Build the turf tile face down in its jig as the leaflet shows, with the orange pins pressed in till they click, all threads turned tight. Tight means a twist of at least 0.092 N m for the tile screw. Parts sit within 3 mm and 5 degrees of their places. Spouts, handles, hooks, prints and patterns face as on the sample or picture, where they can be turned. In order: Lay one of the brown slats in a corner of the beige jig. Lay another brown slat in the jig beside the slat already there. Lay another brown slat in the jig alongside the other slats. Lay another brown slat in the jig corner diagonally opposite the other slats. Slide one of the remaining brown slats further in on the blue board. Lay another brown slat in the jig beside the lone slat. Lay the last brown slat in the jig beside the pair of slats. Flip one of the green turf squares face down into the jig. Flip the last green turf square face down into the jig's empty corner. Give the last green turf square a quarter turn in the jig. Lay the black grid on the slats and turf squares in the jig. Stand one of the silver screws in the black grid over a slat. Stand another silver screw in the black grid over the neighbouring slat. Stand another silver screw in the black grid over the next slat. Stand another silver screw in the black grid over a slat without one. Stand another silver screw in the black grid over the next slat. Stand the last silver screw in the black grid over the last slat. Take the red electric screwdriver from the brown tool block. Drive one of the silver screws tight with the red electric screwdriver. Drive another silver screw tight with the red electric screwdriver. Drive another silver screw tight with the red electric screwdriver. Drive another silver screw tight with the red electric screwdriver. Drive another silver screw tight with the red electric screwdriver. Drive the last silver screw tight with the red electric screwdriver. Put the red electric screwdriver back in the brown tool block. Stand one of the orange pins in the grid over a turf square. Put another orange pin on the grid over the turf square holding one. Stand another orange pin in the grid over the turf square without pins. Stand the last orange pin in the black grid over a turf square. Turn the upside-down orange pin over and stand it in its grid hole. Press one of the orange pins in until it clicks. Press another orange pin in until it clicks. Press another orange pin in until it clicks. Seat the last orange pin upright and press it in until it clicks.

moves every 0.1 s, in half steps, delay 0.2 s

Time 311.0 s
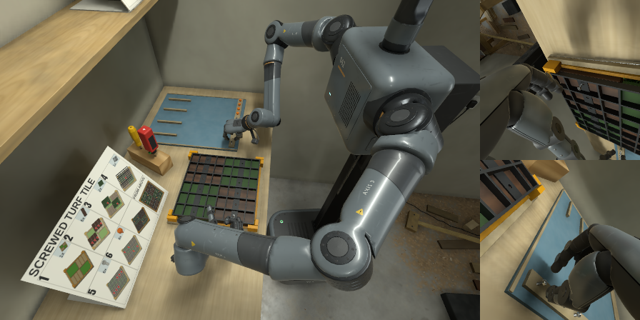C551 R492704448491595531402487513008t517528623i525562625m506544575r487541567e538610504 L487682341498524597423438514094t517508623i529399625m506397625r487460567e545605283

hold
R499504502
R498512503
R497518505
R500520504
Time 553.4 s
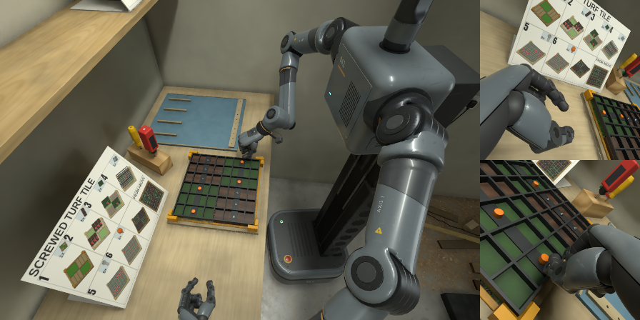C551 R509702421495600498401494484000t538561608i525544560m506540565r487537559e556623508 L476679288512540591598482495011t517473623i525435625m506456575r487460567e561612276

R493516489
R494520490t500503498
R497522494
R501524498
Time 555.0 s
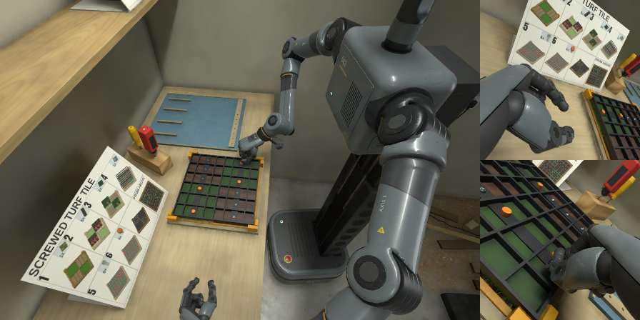C551 R508708418489599493402488485000t537566600i525545559m506540565r487537559e557627506 L476679288512540591598482495011t517473623i525435625m506456575r487460567e562612276

Rt500493510
R501518503t500492509
Rt500491509i500499499
R501516503t500492508
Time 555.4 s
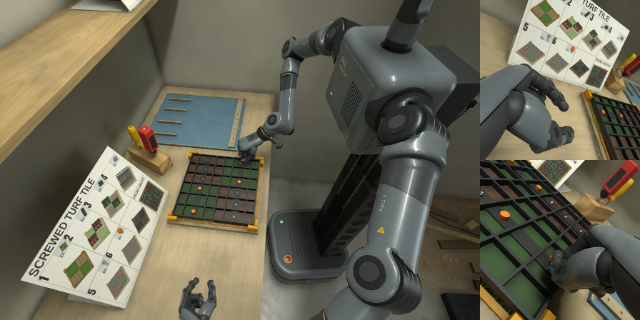C551 R508707418489599494402488485000t537565603i525545559m506540565r487537559e557627506 L476679288512540591598482495011t517473623i525435625m506456575r487460567e561612276

R502514504 L497502501
R502512504t499492507
hold
R502510504t499492506
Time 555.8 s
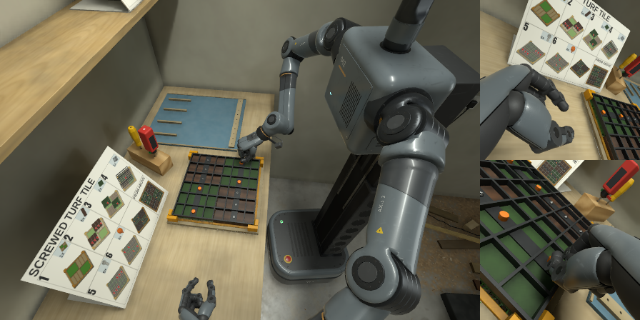C551 R508707418490599494402489485000t537565604i525545559m506540565r487537559e557627506 L476679289512540591598482495011t517473623i525435625m506456575r487460567e562612276

R504508505
R502506504
hold
hold
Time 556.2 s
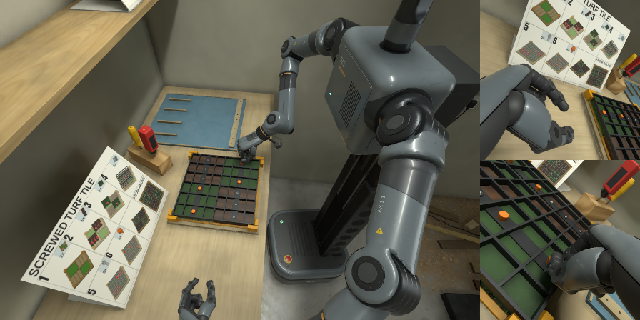C551 R508706418490599494402490485000t537562605i525545559m506540565r487537559e557627506 L476680288512540591598482495011t517473623i525435625m506456575r487460567e562612276

R504510505506500494500t500495504i500499499
R503512506508502491500
R503512506507502492500t500496503
R501508505506500494500t499496503
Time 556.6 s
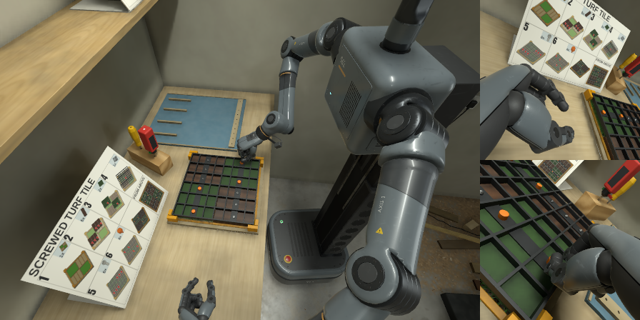C551 R508706418492600496402491484000t537562605i525545558m506540565r487537560e556626506 L476679288512540591598482495011t517473623i525435625m506456575r487460567e562612276

R501504505t499497502
R501500505i500499499
R505494507t499499501
R506488510i500499500
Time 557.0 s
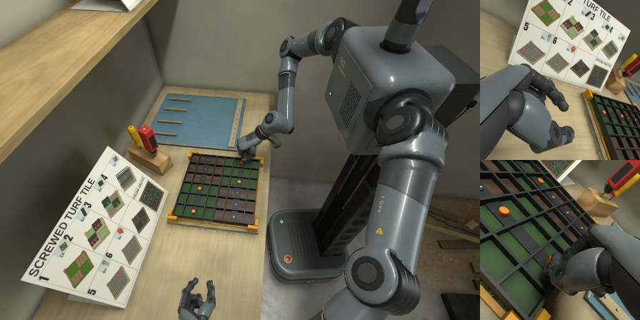C551 R508706419495600499401495485000t537562604i525544558m506540565r487537559e555626506 L476680288512540591598482495011t517473623i525435625m506456575r487460567e562612276

R506486510t500502500i500499500
R507488508t501504501i500498500
R504492505
Rt501504501
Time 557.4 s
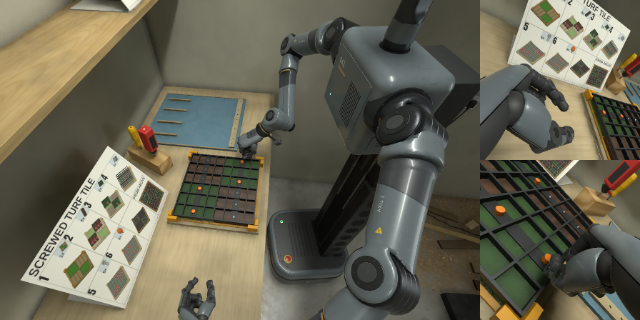C551 R509704421496600499401495485000t537560605i525543558m506540565r487537559e556624507 L476679289512540591598482495011t517473623i525435625m506456575r487460567e562612276

Rt500503500i500499500
Rt500503500
hold
hold
R502502501
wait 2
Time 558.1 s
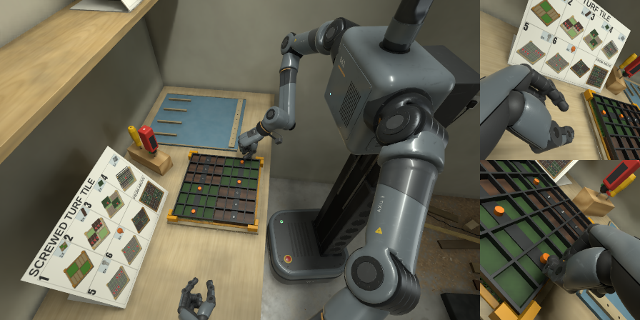C551 R510703421496600499401496485000t538559610i525543558m506540565r487537559e557624508 L476680289512540591598482495011t517473623i525435625m506456575r487460567e562612276

hold
R499506495e491502495
R494514490
R493520489
R496520491
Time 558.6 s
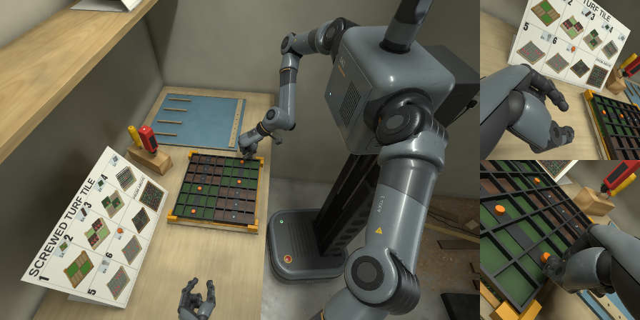C551 R510704421496600499401496485000t538559610i525543558m506540565r487537559e556624508 L476679289512540591598482495011t517473623i525435625m506456575r487460567e562612276

R500520496t499505496
R502522501t499506495
R502526504
R501528503t499504497 L498502499
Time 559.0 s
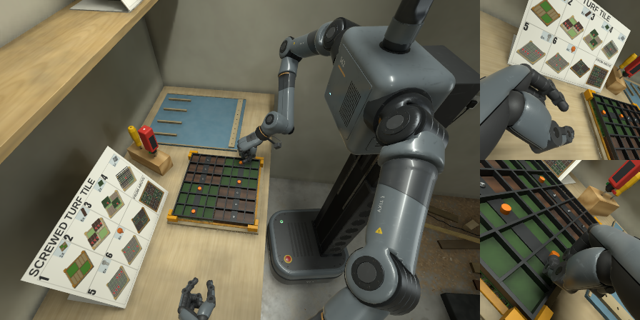C551 R509707419495600499401495484000t538560610i525543558m506540565r487537559e555627505 L476680289512540591598482495011t517473623i525435625m506456575r487460567e562612276

R500530504t499503497
R501536505t499503497
R501538505t499502497
R501540505t499501498
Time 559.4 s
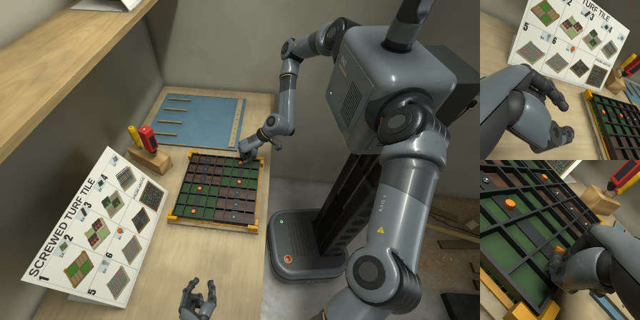C551 R510710419494600497401494484000t537564604i525543558m506540565r487537559e556628505 L476679289512540591598482495011t517473623i525435625m506456575r487460567e561612276

hold
Rt500499501i500499501
Rt499499502
Rt499499503i500499501
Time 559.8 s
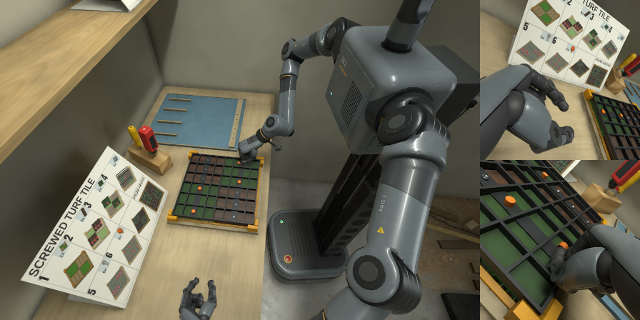C551 R509712419494600497401494484000t537567597i525544557m506540564r487537560e557628505 L476680289512540591598482495011t517473623i525435625m506456575r487460567e561612276

Rt499498504
hold
R505516503t499497505
R506500501t499497506m500501501e494496499
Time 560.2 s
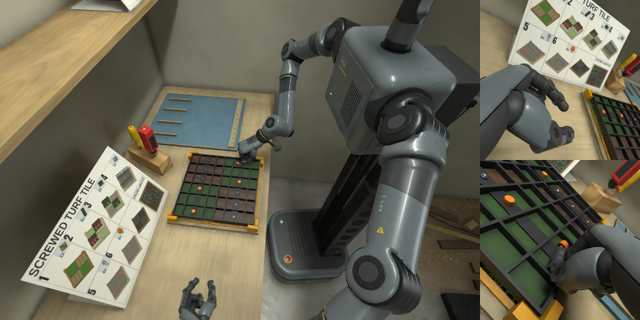C551 R509712419494600497401494485000t537567596i525544557m506540564r487537559e557629505 L476679288512540591598482495011t517473623i525435625m506456575r487460567e561612276

R506480501t499496506e493486505
R505462503t499496507i500499500e494480510 L499500502
R503448502t500499504i500499500 L501498503
R501444503500498500500t501501503m500499500
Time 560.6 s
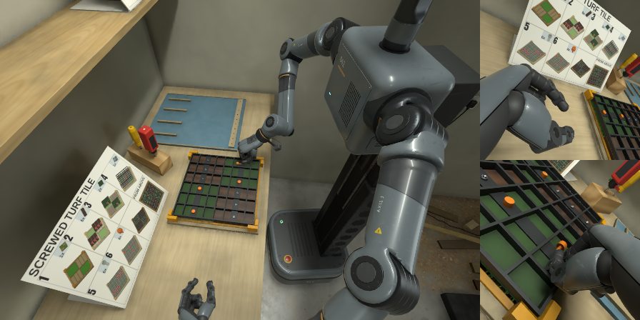C551 R510710419496600498401496485000t537564602i525544557m506541565r487537559e556627505 L476680288512540591598482495011t517473623i525435625m506456575r487460567e562612276

R495448504501490498500
R487454506501480498500t501502502
R483466509502474497500
R482476511502468497500
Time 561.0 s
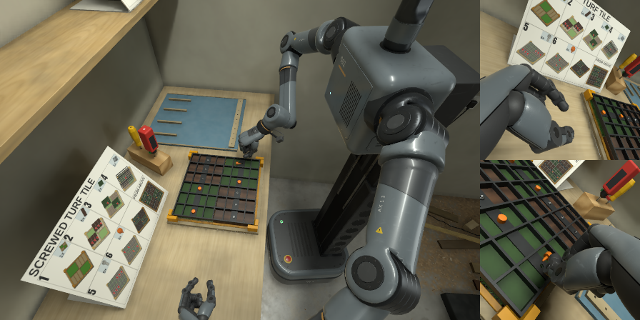C551 R510698420496600499402496482000t538561607i525543558m506540565r487537559e555621509 L476679289512540591598482495011t517473623i525435625m506456575r487460567e561612276

R484484512500466496500
R484488512501466494500e486446513
R484490512501468494500
R482490511500468496500 L501500498
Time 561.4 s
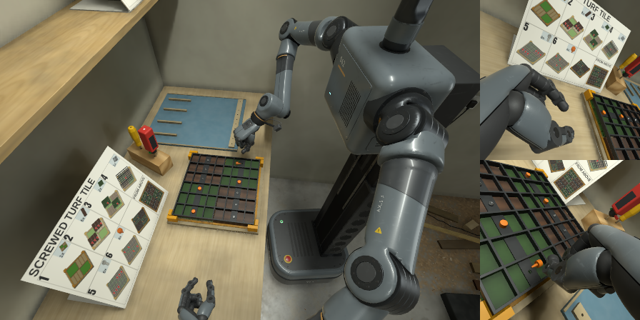C551 R506693422498600499407498463000t539560610i525543558m506540565r487537559e554610513 L476680289512540591598482495011t517473623i525435625m506456575r487460567e561612276

R486492508501474498500
R490492506501482498500
hold
hold
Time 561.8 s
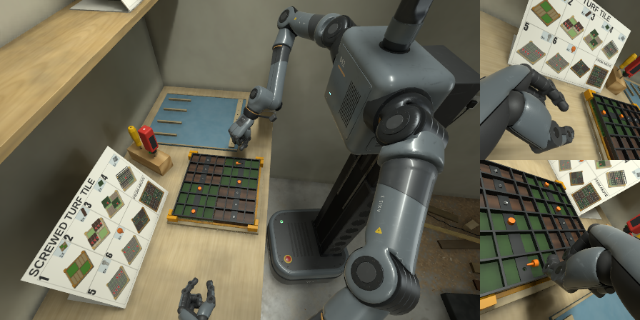C551 R503691424502600500420502440000t539560610i525543558m506540565r487537559e551601514 L476680288512540591598482495011t517473623i525435625m506456575r487460567e562612276

hold
Rt499505496i500498502
Rt499499502i499492511m500499504r500500501
Rt499477515i499498539m500500521r501497514
Rt487450517i501526560m500527551r500510545
Rt483441507i504561555m500560554r497547560
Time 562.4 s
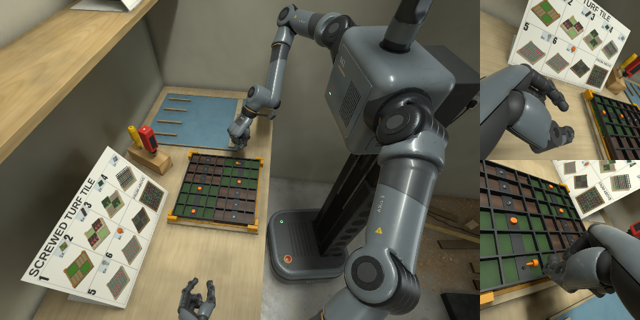C551 R502690425503600500422502437000t539560610i525542559m506540566r487537560e551600514 L476679288512540591598482495011t517473623i525435625m506456575r487460567e562612276

Rt482454498i505564530m500559537r495565547
Rt488471495i504542504m500541510r495560519
Ri501515499m500521500r497532500
Ri500504501r499514497
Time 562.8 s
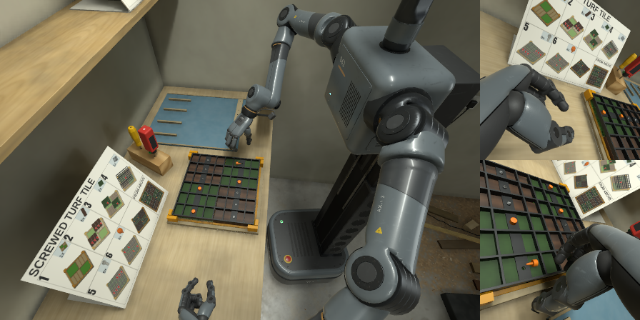C551 R502690425503600500422502437070t524501625i527589622m506586625r485573621e551600514 L476679288512540591598482495011t517473623i525435625m506456575r487460567e562612276

hold
Ri500500502
Rt499500499r500501500
hold
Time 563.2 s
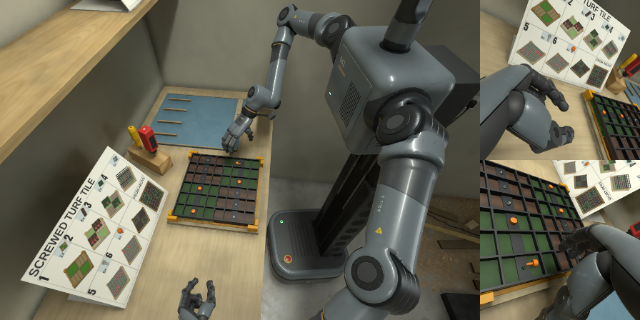C551 R502690425503600500422502437096t518488622i529604622m506607625r482606621e551600514 L476679288512540591598482495011t517473623i525435625m506456575r487460567e562612276

Rt499499500i500502500
hold
hold
Ri500500501
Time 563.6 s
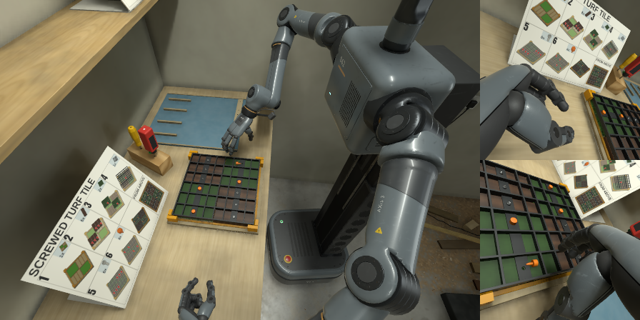C551 R502690425503600500422502437096t517488621i529605623m506607625r482607621e551600514 L476679288512540591598482495011t517473623i525435625m506456575r487460567e562612276

hold
hold
hold
hold
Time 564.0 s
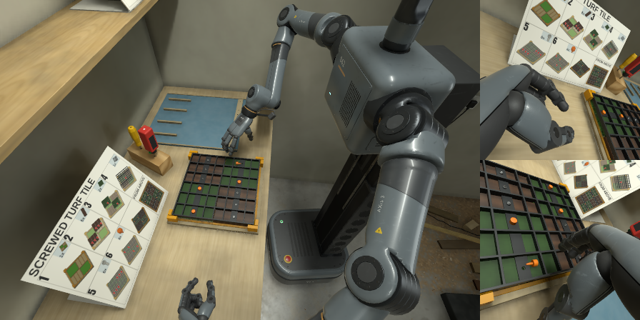C551 R502690425503600500422502437096t517487622i529606623m506607625r482607621e551600514 L476679288512540591598482495011t517473623i525435625m506456575r487460567e562612276

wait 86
Rm500499500
Rm500483499r501492501
Rm500456488r503463497
Rm500442464r505438472
Rm500457456r504444453
Rm500479467r502470451
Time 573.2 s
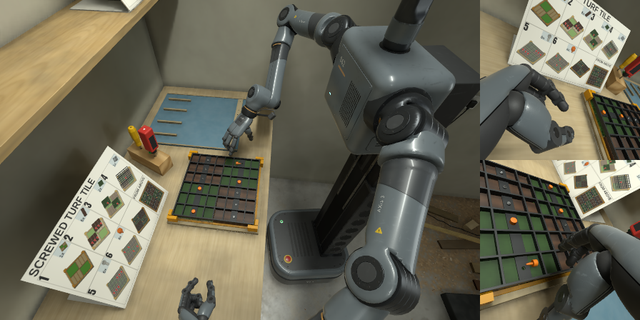C551 R502690425503600500422502437088t517487622i529606623m506577620r484584621e551600514 L476680288512540591598482495011t517473623i525435625m506456575r487460567e562612276

hold
Rm500498493r500500490
Rm500500495r500500496
Rm500500496
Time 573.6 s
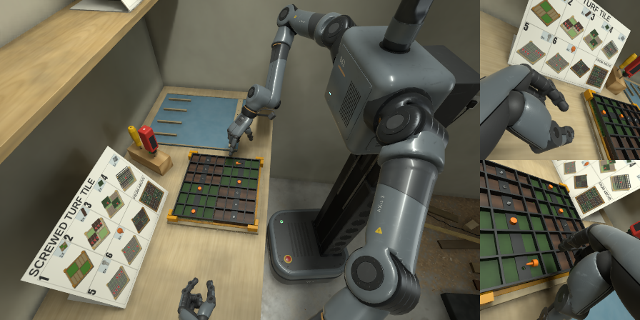C551 R502690425503600500422502437071t517487622i529606623m506544580r487540569e551600514 L476679288512540591598482495011t517473623i525435625m506456575r487460567e562612276

hold
hold
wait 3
R498492499498494496500t500511502i499490502
R496484495496490491500t500517502i499484502
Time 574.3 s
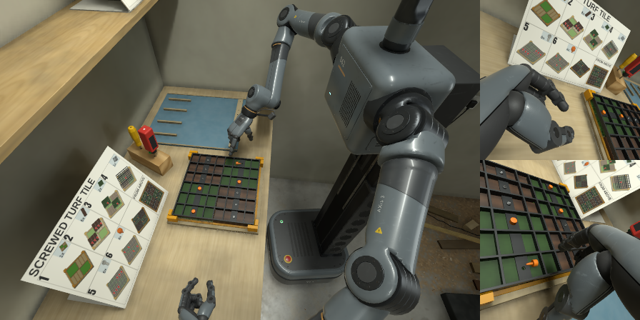C551 R502690425503600500422502437071t517487622i529606623m506544575r487540567e551600514 L476679288512540591598482495011t517473623i525435625m506456575r487460567e562612276

R492476493493484484500t500516501i499485501
R493472489490478478500t500511500i499490500
R491476488488478477500t500510500i499490500
R490486485488478477500t500513500i499489500
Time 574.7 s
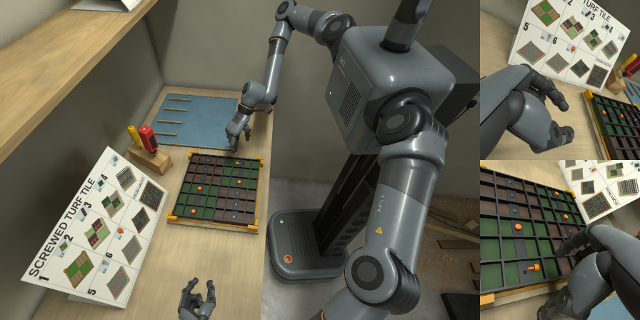C551 R501687424511599497429506430047t517504624i527590625m506544575r487540567e548595514 L476679288512540591598482495011t517473623i525435625m506456575r487460567e562612276

R492502486490480478500t500514500i499490500e439444458
R493514492492482482500i499489500
R491520495494484483500t500507500i499488500
R492534491492482482500t500506500i499487500e462528469 L500500500
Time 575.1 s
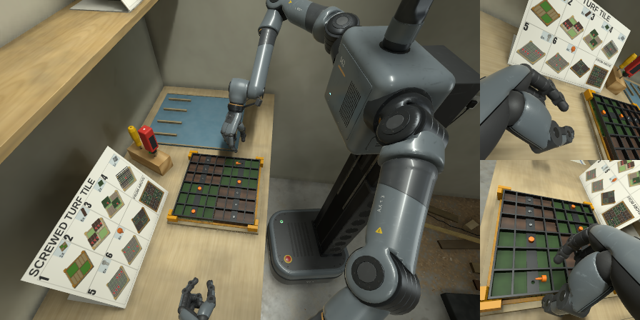C551 R500685421526596492441510420029t517516624i526579625m506544575r487540567e538583508 L476679288512540591598482495011t517473623i525435625m506456575r487460567e562612276

R494546487490480481500t500508500i500493500
R499546490489484482500t500503500i500497499
R499534495493490489500t501511497i499486496m500500498r500501499
R499520497t500501500i500497500m500500499r500501500
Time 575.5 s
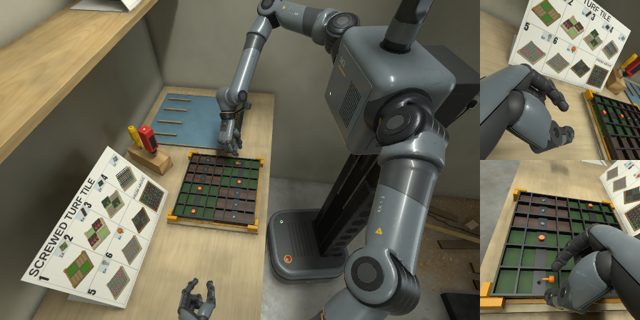C551 R499693419541591491455512412013t517525624i525565625m506544575r487540567e529587501 L476680288512540591598482495011t517473623i525435625m506456575r487460567e561612276

Rt500502500i500498500 L500500500
R501500498500500500500t501518494i499485493m500500499r500500499
Rt499500500i500502500m500500501r500499500 L503500499
R500500500t500505499i500496499m500500501
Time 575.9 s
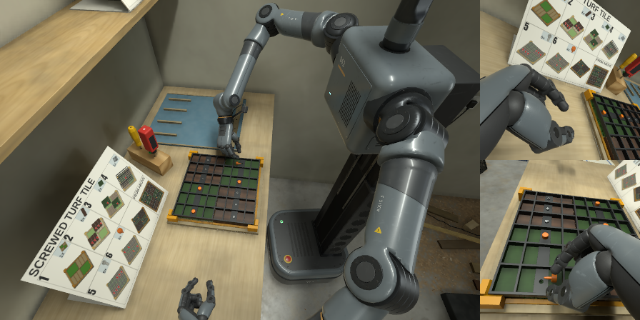C551 R499697418545589490458511410006t517529623i525560624m506544574r487541566e528594499 L476680289512540591598482495011t517473623i525435625m506456575r487460567e561612276

Rt499492503i501511504r500500501
hold
hold
hold
